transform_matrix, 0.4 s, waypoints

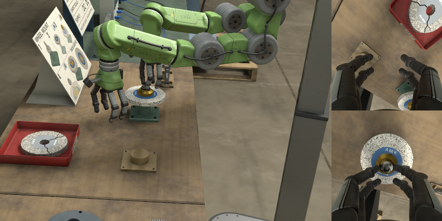R 464 134 131, 0 -1 -100, 61 -80 0, 29, tips 18 -23 147, 18 22 147, -18 22 146, -18 -22 146. L 497 442 151, 0 0 -100, 85 -52 0, 61, tips 19 39 146, 18 -39 146, -18 -39 146, -18 39 146. Base. Camera -59 1766 895, 24 -86 -45, -95 -30 6
right matrix: 0.795 0.606 -0.003 0.464 0.606 -0.795 -0.006 0.134 -0.006 0.003 -1.000 0.131; gripper: 0.029; thumb: 0.018 -0.023 0.147; index: 0.018 0.022 0.147; middle: -0.018 0.022 0.146; ring: -0.018 -0.022 0.146
left matrix: 0.522 0.853 -0.001 0.497 0.853 -0.522 -0.004 0.442 -0.004 0.001 -1.000 0.151; gripper: 0.061; thumb: 0.019 0.039 0.146; index: 0.018 -0.039 0.146; middle: -0.018 -0.039 0.146; ring: -0.018 0.039 0.146
base: 0.000 0.000 0.000

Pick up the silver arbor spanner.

right matrix: 0.801 0.599 -0.001 0.463 0.599 -0.801 0.001 0.134 0.000 -0.001 -1.000 0.131; gripper: 0.014; thumb: 0.018 -0.015 0.146; index: 0.018 0.014 0.146; middle: -0.018 0.015 0.147; ring: -0.018 -0.014 0.146
left matrix: 0.522 0.853 -0.001 0.497 0.853 -0.522 -0.003 0.442 -0.003 0.001 -1.000 0.151; gripper: 0.062
